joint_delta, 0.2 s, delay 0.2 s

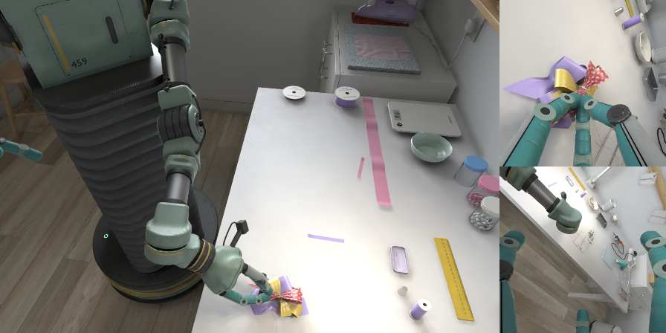R joints 29 62 5 142 -122 90 -123, 423 -242 1115, 65 56 -52, 76 -55 35, 142, tips 0 -82 147, 71 41 147, -71 41 147. L joints 51 -18 -34 38 116 98 54, 687 62 802, 55 54 -64, 45 45 77, 0, tips 0 3 148, 7 -4 149, -7 -4 149. Torso joints 360. Camera 903 -124 1469, -57 40 -72, 58 82 -1

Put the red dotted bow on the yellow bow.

L500497503484502486515511t500485492i481511487m520511487
